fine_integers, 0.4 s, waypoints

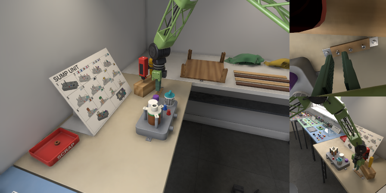R 915 -231 33, 0 1 -100, 36 -93 -1, 19. Camera 386 480 546, 56 -63 -53, -75 -66 -2
91490,-23145,3287,-30829,-5743,-4,1881

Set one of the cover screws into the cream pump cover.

91547,-23183,836,-30845,-5886,-60,1881
